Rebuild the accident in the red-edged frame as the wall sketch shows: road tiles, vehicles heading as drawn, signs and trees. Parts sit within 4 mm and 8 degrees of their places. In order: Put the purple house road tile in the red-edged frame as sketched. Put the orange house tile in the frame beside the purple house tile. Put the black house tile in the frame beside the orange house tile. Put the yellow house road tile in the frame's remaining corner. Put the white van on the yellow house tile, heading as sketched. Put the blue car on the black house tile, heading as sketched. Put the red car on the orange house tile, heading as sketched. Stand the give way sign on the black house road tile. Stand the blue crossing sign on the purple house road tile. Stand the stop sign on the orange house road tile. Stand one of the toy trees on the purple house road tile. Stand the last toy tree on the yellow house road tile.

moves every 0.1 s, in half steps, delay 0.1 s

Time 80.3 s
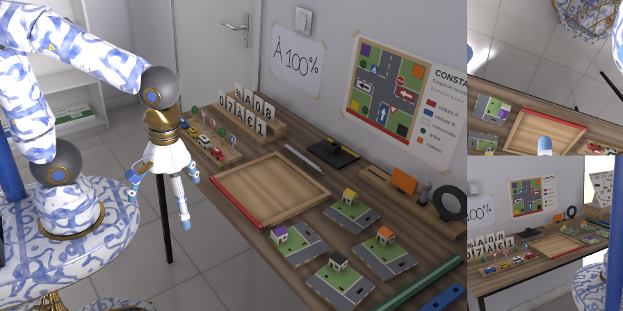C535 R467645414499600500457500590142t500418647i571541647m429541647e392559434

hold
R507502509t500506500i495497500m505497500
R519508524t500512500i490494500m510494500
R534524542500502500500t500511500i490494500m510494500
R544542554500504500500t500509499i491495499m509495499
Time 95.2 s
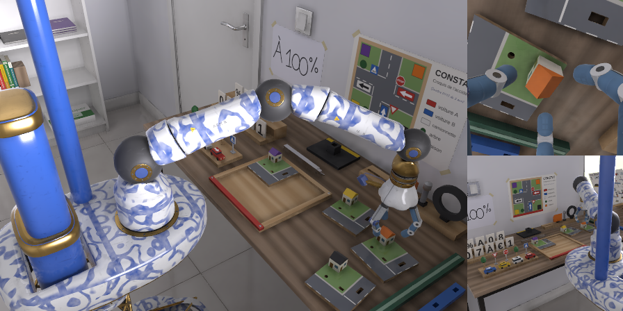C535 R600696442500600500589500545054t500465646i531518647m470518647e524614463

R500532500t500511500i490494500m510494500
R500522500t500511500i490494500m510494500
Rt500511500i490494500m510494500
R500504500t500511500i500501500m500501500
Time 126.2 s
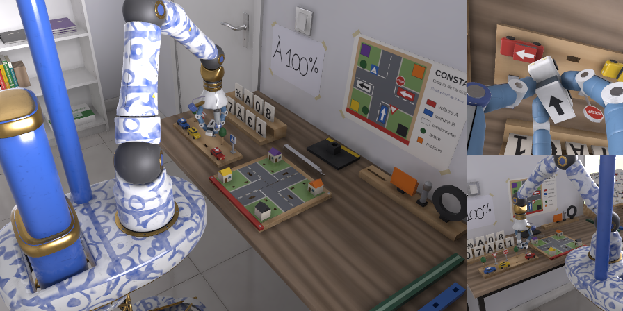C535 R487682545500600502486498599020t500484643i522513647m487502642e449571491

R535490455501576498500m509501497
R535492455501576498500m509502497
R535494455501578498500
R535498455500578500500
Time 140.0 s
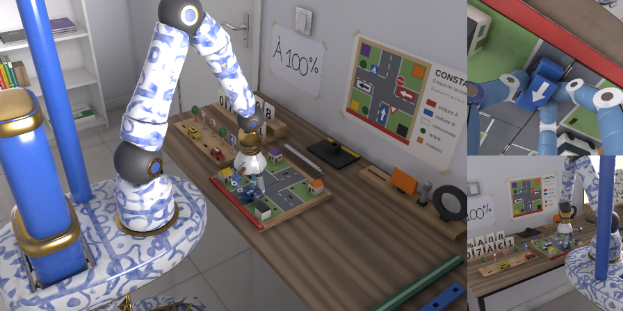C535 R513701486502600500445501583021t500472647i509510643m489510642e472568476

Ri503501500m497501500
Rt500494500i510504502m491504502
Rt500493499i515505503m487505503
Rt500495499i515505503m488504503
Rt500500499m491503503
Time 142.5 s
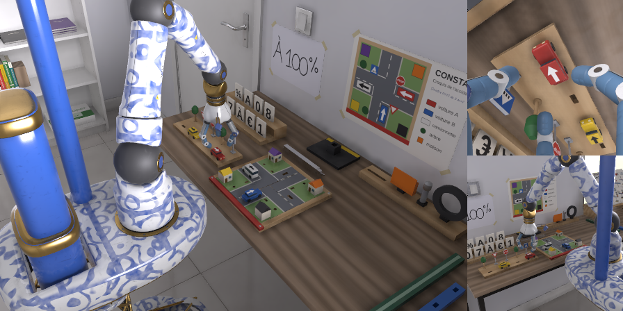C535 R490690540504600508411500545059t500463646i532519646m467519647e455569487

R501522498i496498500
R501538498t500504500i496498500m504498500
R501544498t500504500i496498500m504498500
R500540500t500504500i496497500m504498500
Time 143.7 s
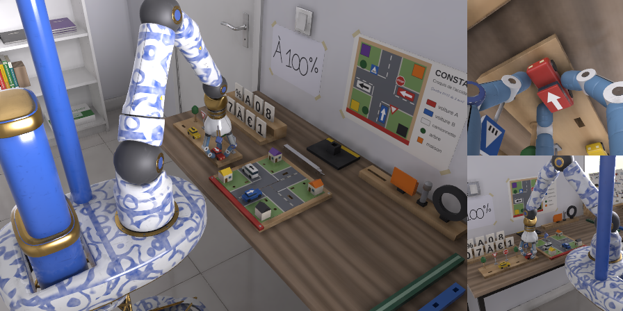C535 R490701539504600508411500545033t500476646i523514647m480511647e459574494

Rm505498500
Rm505497500
R500498500m506497500
R500494500m506497499
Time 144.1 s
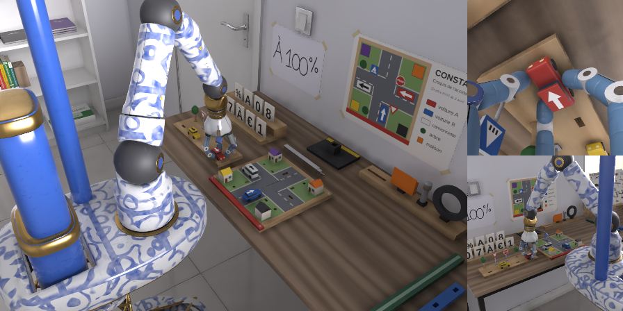C535 R490701539504600508411500545032t500474646i524514647m483508647e459574494

R500488500t500503499i494497498m506498497
R499482497t500509497i488493495m511495493
R498482499t500513495i482490492m516492490
R500488500
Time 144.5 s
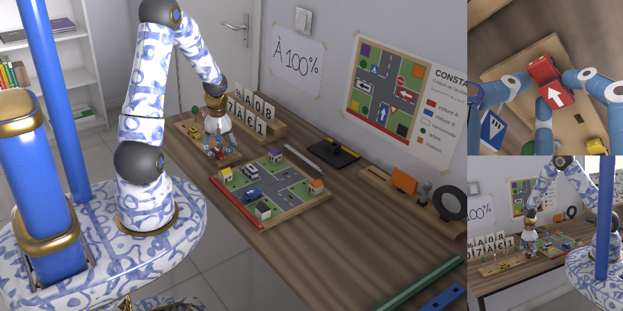C535 R490698539504600508411500545024t500479645i523512646m487504645e458572492

hold
R500500500t500504498i483491492m511500495
Ri483489492m509503497
R500494500500502500500m509504498
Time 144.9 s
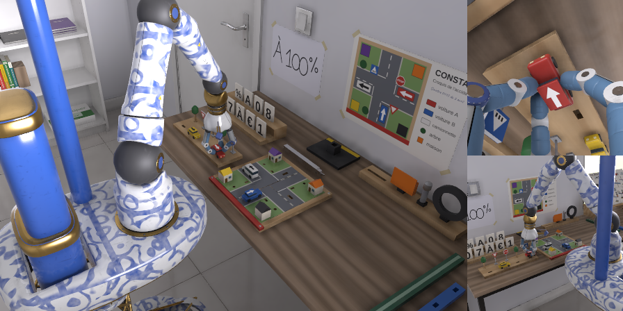C535 R490698539504600508411500545018t500484643i522513646m491498642e458572492

R500476500500510500500
R506460492498524499500i484488492m510505497
R522458477498548499500
R535468464497568501500m510505497
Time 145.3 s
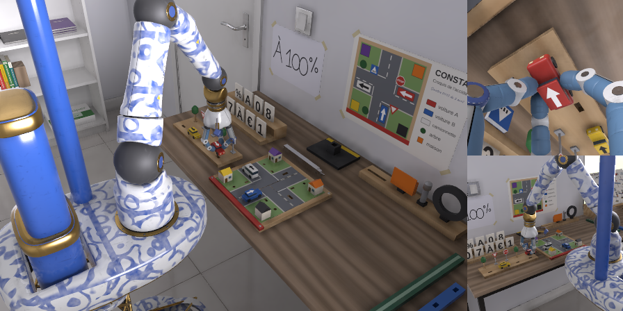C535 R491692538505600507417500556018t500484643i523512646m491499643e455570488

R541478455497574501500i484489492e486494493
R545484453496576500500m509506497
R545488453496576500500
R547492452497576501500
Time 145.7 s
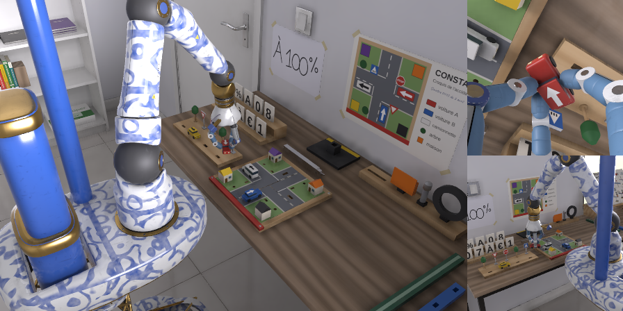C535 R500687529507600502458501591018t500484643i523511646m491499643e453569487

R547494452497574501500
R546496449497574501500i484489492m510506498
R546498449497576501500m510507498
R548498450497576501500e508514520
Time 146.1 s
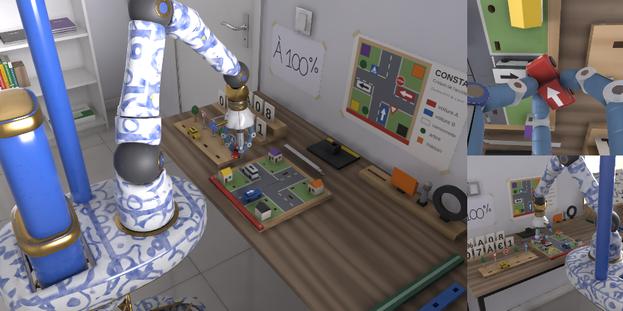C535 R509686518505600497511503599018t500484643i524511646m492500643e455570488

R547500452496576503500i483489491e512518526
R547500453496574503500e520518523
R546502451499574502500e525516521
R546504451499574502500t501502499m509506497e528518520
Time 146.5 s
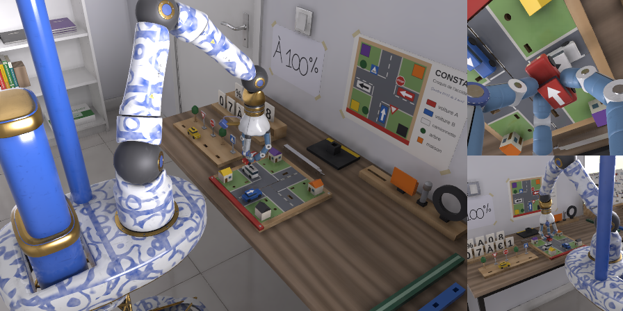C535 R519686508500600493562505578018t500484643i525511646m492501643e459573493

R546504449499574502500m508506497e533522520
R548506450499574502500e538524518
R548508450502574501500e541526517
R546512449502576501500
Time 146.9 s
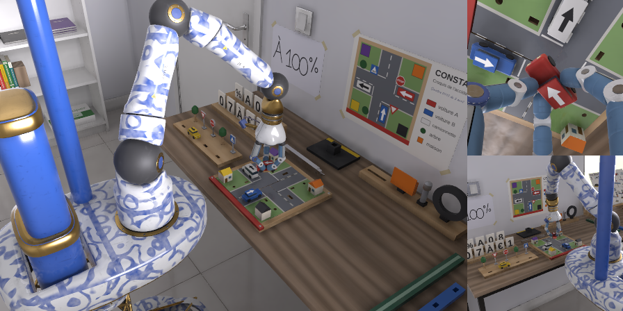C535 R529687497495600494594507535018t500484643i525511646m492501643e467578497

R546514451501574503500
R543518452501574503500
R539524456502570501500t501502500i481490491m507506499
R532528466503560499500
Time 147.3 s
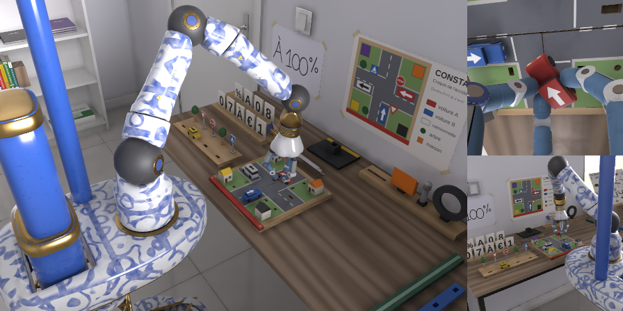C535 R538691487491600499598508481018t500484643i525511646m492501643e477584499

R518530480502542501500e531528510
R507526490500524500500t501502499i481488490
hold
R500504500501502498500
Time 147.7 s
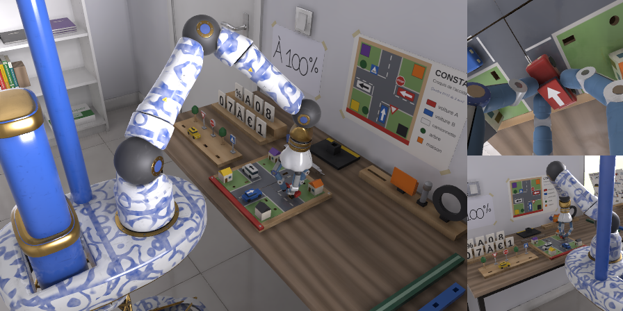C535 R541697483491600502589509455018t500484643i524511646m491501643e482588500

R500500500
hold
R500496500500502500500
R500492500500510500500
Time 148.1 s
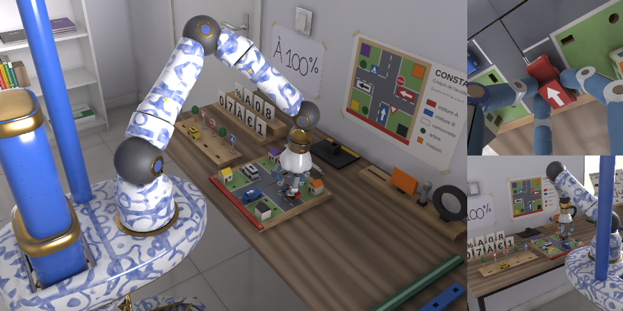C535 R541697483492600502589508455018t500484643i524511646m491501643e482588500

R498492499500518500500
R498500499500518500500
R500506500499514502500
R500506500
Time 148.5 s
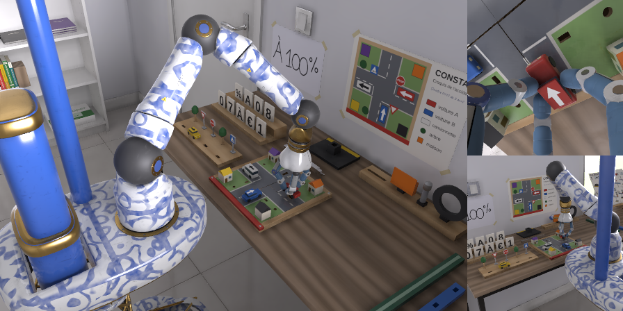C535 R541696483492600503583509445018t500484643i524511646m491501643e481589500

hold
hold
hold
hold
R500500500
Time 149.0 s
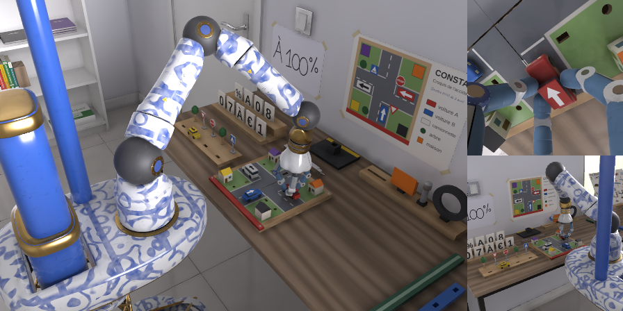C535 R541697483491600503582509444018t500484643i524511646m491501643e482589501

R500504500
R500506500
R500508500
R500510500t501502499i481489490m507507499
R500512500
